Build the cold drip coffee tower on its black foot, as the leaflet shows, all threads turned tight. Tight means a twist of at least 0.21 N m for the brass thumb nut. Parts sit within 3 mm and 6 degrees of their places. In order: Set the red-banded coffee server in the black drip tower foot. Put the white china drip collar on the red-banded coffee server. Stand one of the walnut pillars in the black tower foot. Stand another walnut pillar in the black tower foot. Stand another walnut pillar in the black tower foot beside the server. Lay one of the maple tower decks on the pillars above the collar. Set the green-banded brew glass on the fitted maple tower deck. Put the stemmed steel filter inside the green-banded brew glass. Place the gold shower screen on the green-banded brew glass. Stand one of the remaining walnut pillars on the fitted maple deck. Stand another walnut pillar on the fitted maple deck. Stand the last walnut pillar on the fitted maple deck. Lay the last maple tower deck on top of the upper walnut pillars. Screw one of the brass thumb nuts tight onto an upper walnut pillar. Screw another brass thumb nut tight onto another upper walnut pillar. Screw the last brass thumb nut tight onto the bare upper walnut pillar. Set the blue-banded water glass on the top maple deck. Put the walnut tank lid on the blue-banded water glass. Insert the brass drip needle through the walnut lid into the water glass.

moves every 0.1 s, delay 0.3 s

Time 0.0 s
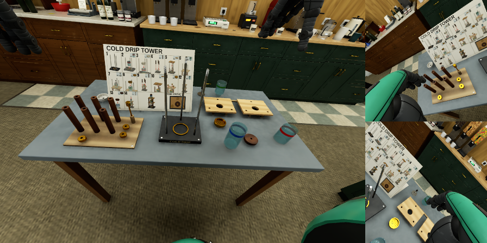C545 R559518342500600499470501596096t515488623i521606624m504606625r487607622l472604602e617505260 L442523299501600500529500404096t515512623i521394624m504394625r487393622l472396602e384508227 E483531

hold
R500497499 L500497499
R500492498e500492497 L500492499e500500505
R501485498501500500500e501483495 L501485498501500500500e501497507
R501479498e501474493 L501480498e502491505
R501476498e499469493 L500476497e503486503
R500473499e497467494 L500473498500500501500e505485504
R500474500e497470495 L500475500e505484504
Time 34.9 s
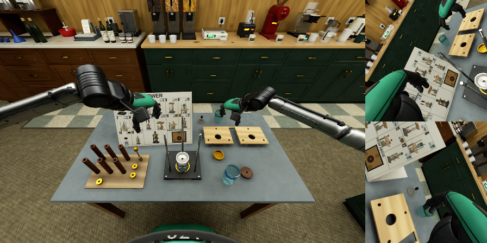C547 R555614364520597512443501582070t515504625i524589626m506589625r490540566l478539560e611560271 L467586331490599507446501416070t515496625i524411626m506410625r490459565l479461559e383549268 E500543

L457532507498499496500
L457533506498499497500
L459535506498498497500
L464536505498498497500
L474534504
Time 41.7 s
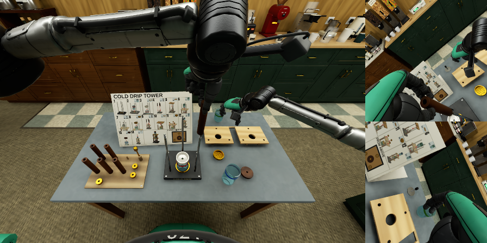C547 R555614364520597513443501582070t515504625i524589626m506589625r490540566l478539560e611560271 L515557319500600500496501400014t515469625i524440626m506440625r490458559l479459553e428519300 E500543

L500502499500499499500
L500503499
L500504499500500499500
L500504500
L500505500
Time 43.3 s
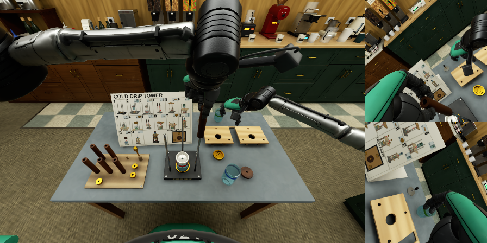C547 R555614364520597513443501582070t515504625i524589626m506589625r490540566l478539560e611560271 L515561318502600500496501400014t515469625i524440626m506440625r490458559l479459553e427521300 E500543

L500523500501500499500e498509501
L499528500501500497500e495510500
L498533500500500493500
L497536500499500487500
L496536501499500484500
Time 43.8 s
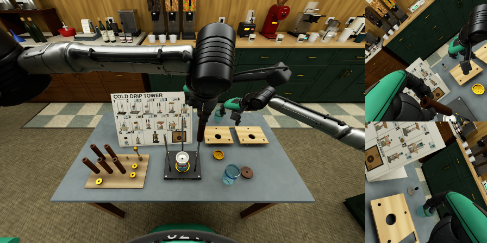C547 R555614364520597513443501582070t515504625i524589626m506589625r490540566l478539560e611560271 L515569318502600501496501400014t515469625i524440626m506440625r490458559l479459553e427525301 E500543

L496536500500500483500
L497535500500500482500e470530486
L497536500500500483500e472529484
L497538500500500485500e478528484
L498541500499500488500
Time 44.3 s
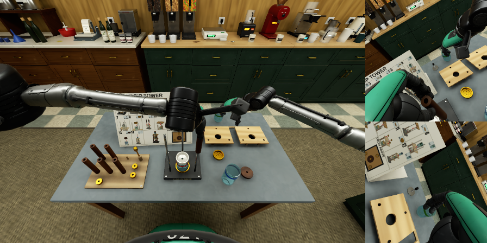C547 R555614364520597512443501582070t515504625i524589626m506589625r490540566l478539560e611560271 L515588319525597500497501400014t515469625i524440626m506440625r490458559l479459553e416539298 E500543

L499543500499500493500
L499545500
L500545500e504521496
L500543500e506519497
L500537500e506518496
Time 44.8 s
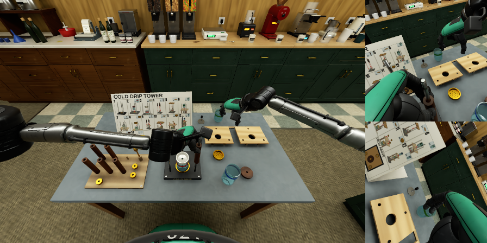C547 R555614364520597512443501582070t515504625i524589626m506589625r490540566l478539560e611560271 L514609319547588499497501400014t515469625i524440626m506440625r490458559l479459553e406554290 E500543

L499530500e505515496
L499516500
L500505500
hold
hold
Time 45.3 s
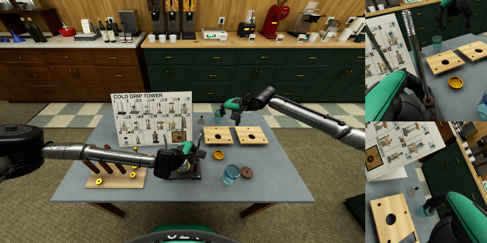C547 R555614364520597513443501582070t515504625i524589626m506589625r490540566l478539560e611560271 L514630319547588499496501400014t516469625i524440626m506440625r490458559l479459553e408564288 E500543

L500500500t500496499i499503499m500501500
L500499500t500499500i500499500m500500501
Lt500501500m500499500
L500497500t500502500i500498500m500498500
L500486500t500502500i500498500m500497500
L500472500t500503500i500497500m500497500
L500460500t500507500i500491500m500492500r500500502l500500502e494479505
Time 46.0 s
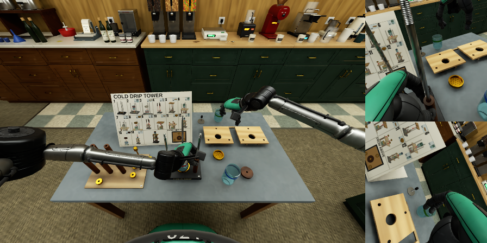C547 R555614364520597512443501582070t515504625i524589626m506589625r490540566l478539560e611560271 L514631319547588499497501400016t516470625i525439626m506440625r490458559l479459553e408565288 E500543

L499451500t500511499i499487499m500487500r500502503e494473506
L498447500500501501500r500503504e493471505
L496447499500502501500m500493500r500502503l500500502e492472502
L494447500500502501500r500500502e490470500
L490448500500503502500r500500502e488469497
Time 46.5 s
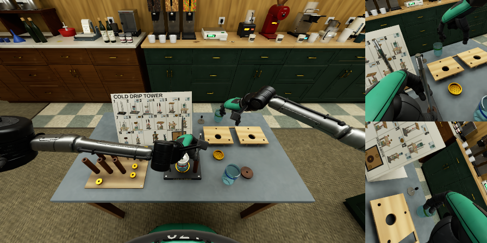C547 R555614364520597513443501582070t515504625i524589626m506589625r490540566l478539560e611560271 L514615319547588500497501400033t516478625i524430626m506431625r490459560l478459555e406557290 E500543

L485450500500505503500r500500502l500500502e484469492
L478453500500506504500t499500500r500500502e478471485
L468462500500509505500r500499502l501502503e471477475
L459473501501512506500e467483466
L453488501501514507500l500501501
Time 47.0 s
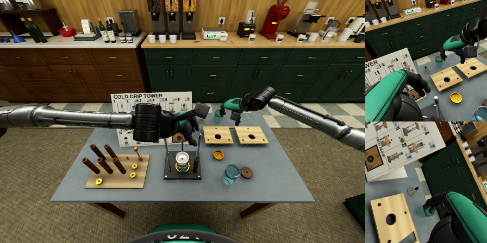C547 R555614364520597512443501582070t515504625i524589626m506589625r490540566l478539560e611560271 L509587319544590498492501400044t516483624i524424625m506424625r490461564l478459557e399540289 E500543

L449500500501515508500
L449505500502515509500
L449507500503515509500
L449508500503515508500
L449508500504515508500
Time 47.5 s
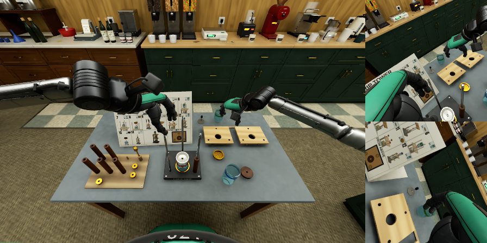C547 R555614364520597512443501582070t515504625i524589626m506589625r490540566l478539560e611560271 L486575319532594491470501405044t515483624i524424625m506424625r490460566l479461560e382533270 E500543

L449507500504515508500
L449508500504515508500
L450512500505515507500
L452518499505514507500
L458527499504512506500
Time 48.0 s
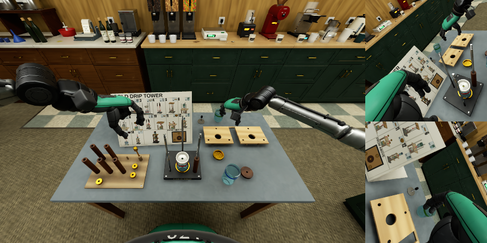C547 R555614364520597513443501582070t515504625i524589626m506589625r490540566l478539560e611560271 L458579319515598492445501416044t515483624i524424625m506424625r490460566l478461559e373536247 E500543

L466537500504510505500
L475545500503508504500
L482549500502506503500
L488550500
L493549500502502501500
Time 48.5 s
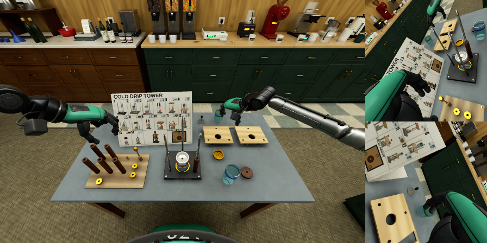C547 R555614364520597513443501582070t515504625i524589626m506589625r490540566l478539560e611560271 L433592320503600498428501431044t515483624i524424625m506424625r490460566l478461559e371537233 E500543

L497543500
L498533499
L499517499
L500505500
hold
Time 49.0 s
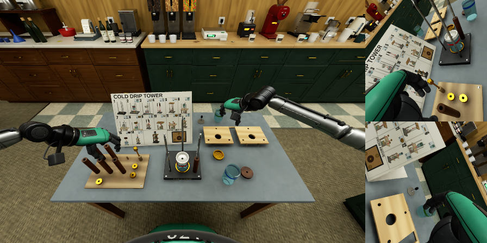C547 R555614364520597513443501582070t515504625i524589626m506589625r490540566l478539560e611560271 L427618320500600501423501436044t515483624i524424625m506424625r490460566l478461559e371539236 E500543

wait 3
L500499500
hold
L500499500
hold
hold
L501510500
L501521500499500500500
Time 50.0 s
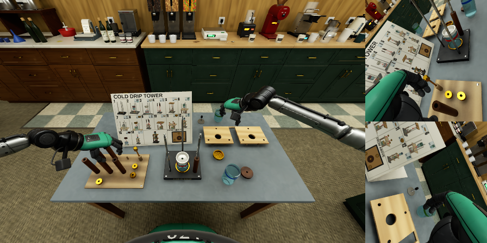C547 R555614364520597513443501582070t515504625i524589626m506589625r490540566l478539560e611560271 L427623320500600501423501436044t515483624i524424625m506424625r490460566l478461559e371540238 E500543

L501525499
L500522499
L500513499
L500504500
L500500500
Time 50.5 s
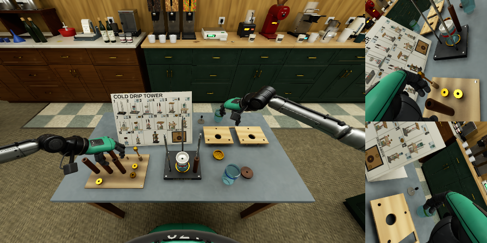C547 R555614364520597512443501582070t515504625i524589626m506589625r490540566l478539560e611560271 L427631320500600500423500436044t515483624i524424625m506424625r490460566l478461559e372542241 E500543

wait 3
L500500500t500495500i500505500m500505500
L500501500500501499500t500489500i500511500m500511500
Lt500488500i500511500m500512500
L500501501t500490500i500511500m500512500
Lt500491500i500505500m500505500
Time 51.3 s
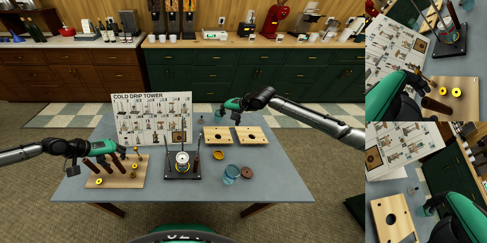C547 R555614364520597512443501582070t515504625i524589626m506589625r490540566l478539560e611560271 L427633320500600500423500436043t515482624i524425625m506425625r490460566l478461559e372543242 E500543

Lt500498500i500505500m500505500
Lt500501500i500501500m500501500
Lt501498499i499503499m500503499r500499498l501500499
Lt501495498r500500497l501500497
Lt501493498i500503499m500504498
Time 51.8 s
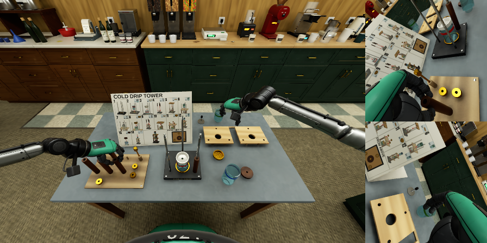C547 R555614364520597513443501582070t515504625i524589626m506589625r490540566l478539560e611560271 L427634320501600500423501436016t515470624i524438626m506439626r490460566l478461559e372543243 E500543

L501500499m500503499r500500497
Li500504499r500500497l500500498
Ll500500498
L500500500r500500497l500500498
hold
